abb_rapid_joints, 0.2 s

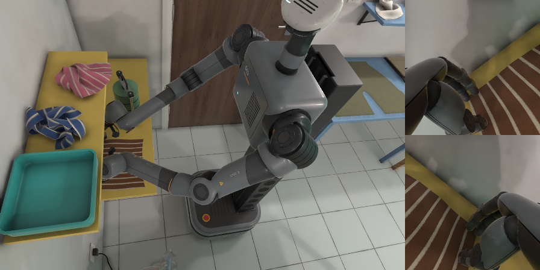R joints 31 18 -38 63 8 -48 43, 688 -153 25, 4 0 -100, 100 0 4, 34, tips 17 22 124, 26 72 125, 6 73 125, -13 41 66. L joints 42 11 -50 51 8 -47 57, 700 60 23, 2 -1 -100, -100 -1 -2, 35, tips 17 -21 124, 26 -73 125, 6 -72 125, -13 -40 66. Torso joints 717. Base. Camera 456 503 1026, -21 -53 -82, -97 18 14
T_ROB_R: MoveAbsJ [31.3,18.3,-37.6,63.3,7.8,-47.7,43.2], vmax, fine, tool0;
T_ROB_R: g_MoveTo 34.1;
T_ROB_R: Set_thumb [17.1,21.8,124.0];
T_ROB_R: Set_index [25.8,71.8,125.1];
T_ROB_R: Set_middle [5.6,73.0,124.9];
T_ROB_R: Set_ring [-13.1,40.5,65.9];
T_ROB_L: MoveAbsJ [41.8,11.0,-49.9,51.0,8.5,-47.1,56.5], vmax, fine, tool0;
T_ROB_L: g_MoveTo 35.0;
T_ROB_L: Set_thumb [17.0,-21.0,123.8];
T_ROB_L: Set_index [25.8,-72.5,125.0];
T_ROB_L: Set_middle [5.6,-72.4,124.6];
T_ROB_L: Set_ring [-13.1,-40.1,66.2];
Set_torso [717.2];
Set_base [0.0,0.0,0.0];

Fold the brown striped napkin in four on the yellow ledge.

T_ROB_R: MoveAbsJ [32.4,18.0,-37.6,62.1,8.8,-48.0,42.6], vmax, fine, tool0;
T_ROB_R: g_MoveTo 37.4;
T_ROB_R: Set_thumb [17.0,19.3,124.0];
T_ROB_R: Set_index [26.4,73.7,124.9];
T_ROB_R: Set_middle [5.6,73.7,124.2];
T_ROB_R: Set_ring [-13.3,39.7,67.2];
T_ROB_L: MoveAbsJ [42.6,10.5,-49.8,49.8,8.9,-46.8,56.2], vmax, fine, tool0;
T_ROB_L: g_MoveTo 37.3;
T_ROB_L: Set_thumb [17.2,-19.3,123.8];
T_ROB_L: Set_index [26.4,-73.9,124.4];
T_ROB_L: Set_middle [5.6,-73.5,124.5];
T_ROB_L: Set_ring [-13.3,-39.9,66.9];
